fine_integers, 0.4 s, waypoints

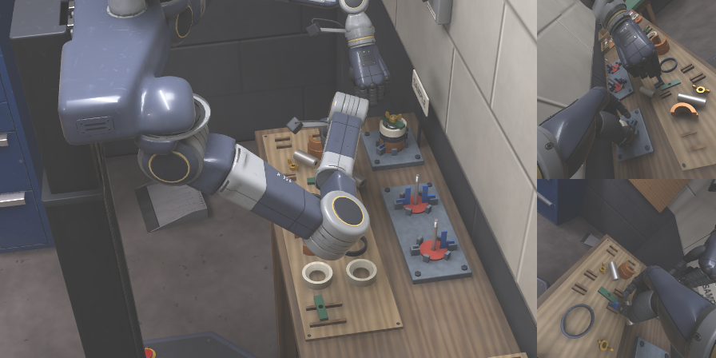R 401 121 78, 0 0 -100, 1 100 0, 4, tips 15 33 124, 16 60 125, 7 44 74, -10 41 66, -22 39 60. L 500 239 121, 1 0 -100, -11 99 0, 4, tips 15 -33 125, 15 -61 126, 7 -44 74, -10 -40 66, -21 -39 60. Base. Camera 112 -1357 1299, 8 76 -64, 99 -14 -5
40128,12114,7780,-92,-31397,-39,386,1508,3315,12422,1564,6046,12530,663,4356,7402,-977,4053,6566,-2160,3897,5963,50042,23875,12055,-1679,31311,-59,447,1466,-3290,12470,1549,-6117,12599,665,-4358,7422,-983,-4023,6614,-2104,-3922,5952,0,0,0

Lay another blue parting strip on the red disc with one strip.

40249,12031,5198,-98,-31396,-36,419,1503,3324,12422,1527,6091,12539,663,4333,7368,-978,4048,6541,-2115,3893,5912,50036,23911,12044,-1687,31311,-66,484,1469,-3275,12475,1519,-6199,12606,663,-4360,7432,-986,-4022,6625,-2121,-3926,5899,-2,-11,-2
